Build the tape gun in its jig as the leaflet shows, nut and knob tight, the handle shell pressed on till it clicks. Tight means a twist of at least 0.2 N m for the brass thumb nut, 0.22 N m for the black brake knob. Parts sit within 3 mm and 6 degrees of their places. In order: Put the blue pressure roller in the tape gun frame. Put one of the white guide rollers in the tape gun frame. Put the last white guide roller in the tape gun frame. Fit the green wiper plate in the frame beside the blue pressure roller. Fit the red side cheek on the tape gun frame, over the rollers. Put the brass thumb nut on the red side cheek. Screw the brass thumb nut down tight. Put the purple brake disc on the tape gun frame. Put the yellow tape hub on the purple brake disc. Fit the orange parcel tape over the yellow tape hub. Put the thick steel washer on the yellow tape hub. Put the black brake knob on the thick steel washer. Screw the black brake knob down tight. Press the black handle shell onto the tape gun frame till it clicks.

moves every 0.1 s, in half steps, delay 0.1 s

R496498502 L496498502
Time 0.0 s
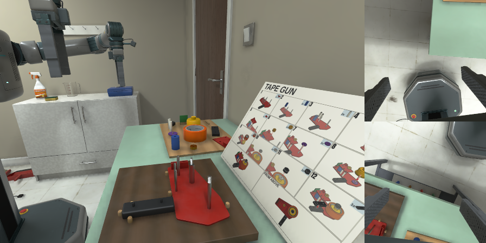C518 R415509388500600500463500593128e375461316 L419529506500600500537500407128e366471571

B503499503
B512496511
B524492521
B535488530
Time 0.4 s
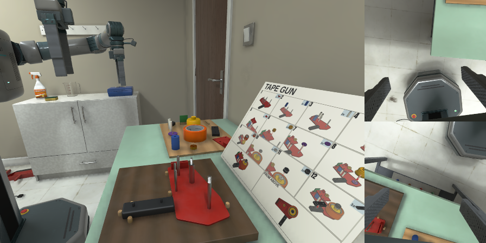C518 R421508392501600501460500592128e385461319 L421528510500600500540500408128e367471574

B543486537
B548485541
B549485543
B547485542
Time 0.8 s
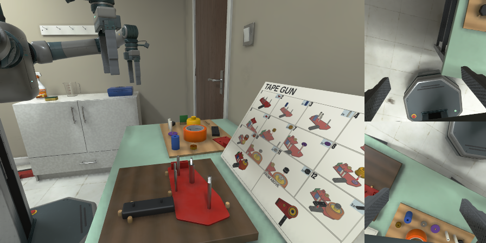C518 R451509412500600500449500586128e422461335 L436529529499600500551500414128e373471586

R491494500 B543487539
B536489532
B526492523
B514495513
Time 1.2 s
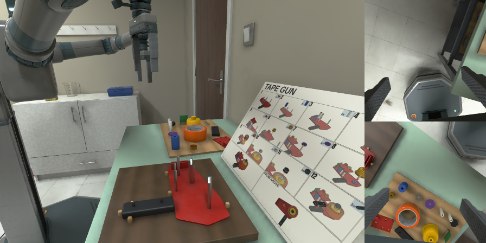C518 R471509431499600500441500581128e449461351 L445529546499600500559500419128e376471596

hold
hold
hold
hold
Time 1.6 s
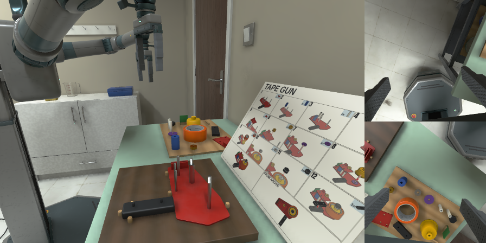C518 R470508432500600500440500580128e451462352 L444528546500600500560500420128e376471597

hold
hold
L497498499
hold
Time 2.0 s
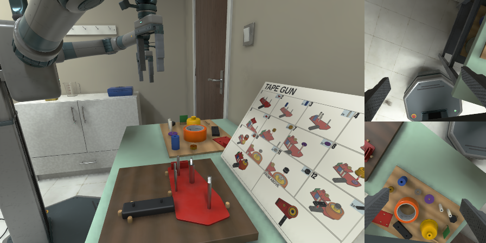C518 R472509432500600500440500580128e451461352 L445529547500600500560500420128e376471597

hold
hold
hold
R514508491500516500500e504516498
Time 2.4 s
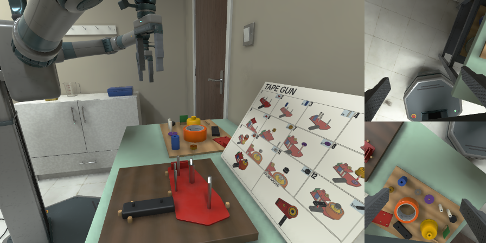C518 R472509432500600500440500580128e451461352 L445529547500600500560500420128e376471597

R527522483500536500500e504532494
R543544473500558500500e501546488
R548566470500574500500e500554487
R548582470499584498500
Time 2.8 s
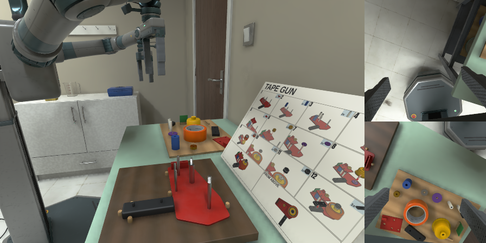C518 R478515429499600500463499593128e452468350 L445529547500600500560500420128e376471597

R544590472499588498460
R541594474499588498460
R536598478499588498460
R533602480499588498460
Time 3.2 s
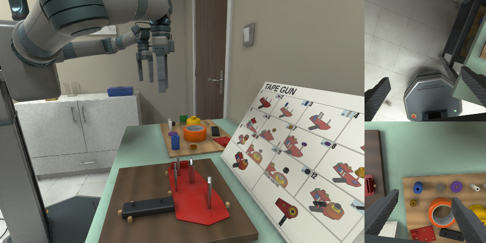C518 R485530425500600500513500599086e451476348 L445529547500600500560500420128e376471597

R529602482499588498464
R525602483499588498500
R522604485501588497500
R516606488501588497500
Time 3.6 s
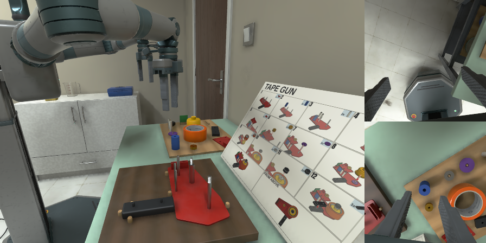C518 R490548422500600499559501581050e450480347 L445529547500600500560500420128e376471597

R513604489501584497500e505522502
R507588492500570500500e509516505
R505570496500550500500e510512506
R502542499502530499500e507506505
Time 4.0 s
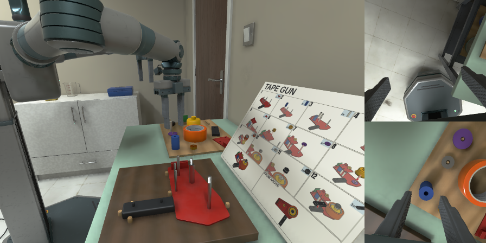C518 R492563420499600499586501550050e451483347 L445529547500600500560500420128e376471597

Re504504503
hold
hold
R497496499499500498500
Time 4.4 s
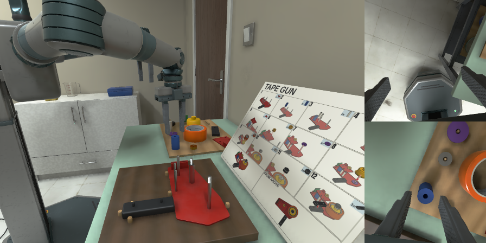C518 R492566420500600500590500545050e450484347 L445529547500600500560500420128e376471597

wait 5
R496496502
hold
hold
R496510502
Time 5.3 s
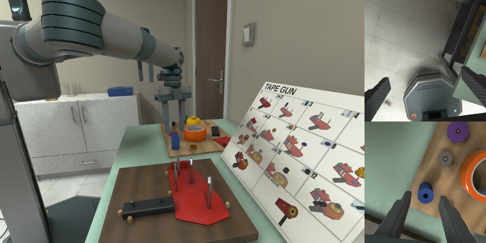C518 R492566420500600500589500545050e450484347 L445529547500600500560500420128e376471597

R496528502501500502500
R496548502
R496556502
R496544502
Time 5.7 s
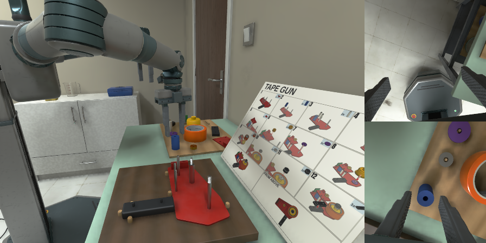C518 R492571421499600500589501545050e452484349 L445529547500600500560500420128e376471597

R497524499
hold
R497498499501500497477
hold
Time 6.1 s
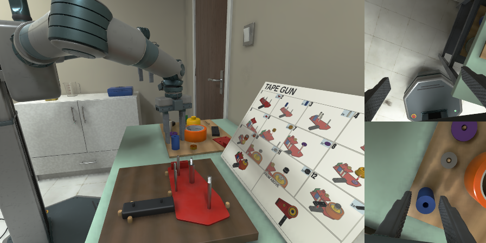C518 R492576420499600500589501545050e452484349 L445529547500600500560500420128e376471597

hold
R498498501500500500500
R498494501
R497474495500504500495
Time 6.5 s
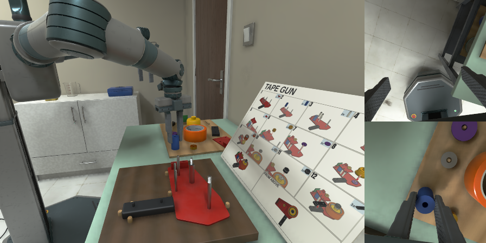C518 R492576420500600500589500545031e452484349 L445529547500600500560500420128e376471597

R499450485500510500500
R500426458500516500500
R501412428500520500500
R504414401500524500500
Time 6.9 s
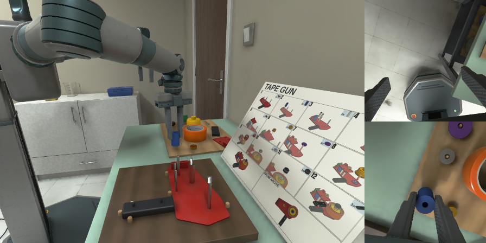C518 R493568417500600501592500539031e446486344 L445529547500600500560500420128e376471597

R506424382498524501500
R507438370498526501500
R509448365498526501500
R507460361498526501500
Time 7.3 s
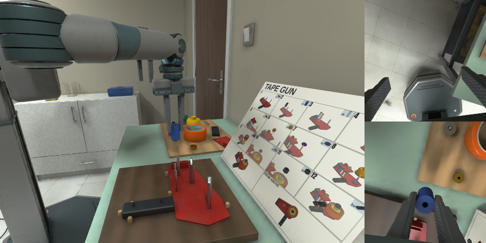C518 R494556398500600501596500526031e434492334 L445529547500600500560500420128e376471597

R506470360498526501500
R504484369497524499500e448532474
R503496386497520499500
R503504419
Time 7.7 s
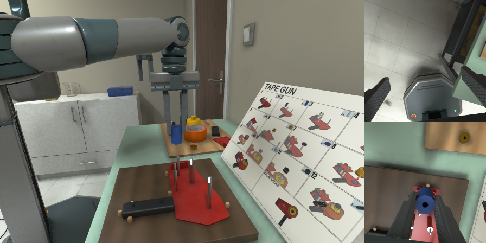C518 R496552376500600501599500512031e424497329 L445529547500600500560500420128e376471597

R503510450
R500506476497504499500
hold
R496500497
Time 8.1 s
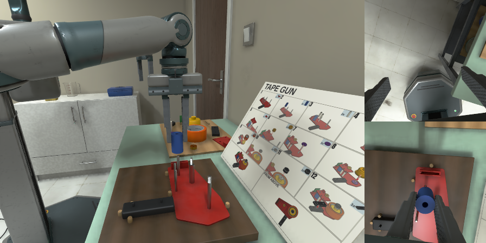C518 R496553367500600500600500508031e421498328 L445529547500600500560500420128e376471597

R497498499500500500500
hold
hold
R499504503
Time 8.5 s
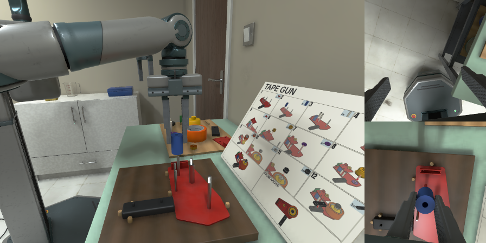C518 R496553367500600500600500508031e421498328 L445529547500600500560500420128e376471597

R499512503
R499518503
R498522501
R498532501
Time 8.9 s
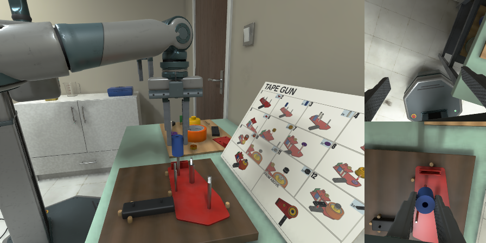C518 R496556367500600500600500508031e421498328 L445529547500600500560500420128e376471597

R498544501
R496560500e501508502
R496568500
R497560499
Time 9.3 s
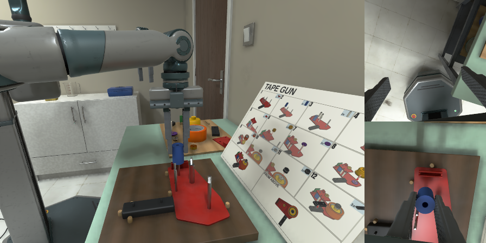C518 R496564367499600500600501508031e421499328 L445529547500600500560500420128e376471597

R497546499
R498526501
hold
hold
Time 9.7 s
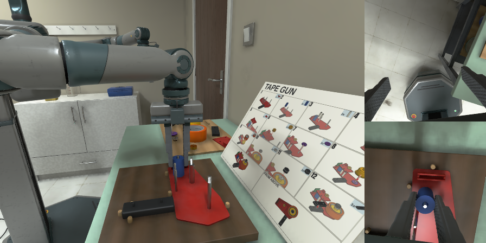C518 R497571367500600500600500508031e421499328 L445529547500600500560500420128e376471597

hold
R496498500500500500510
hold
R497496499
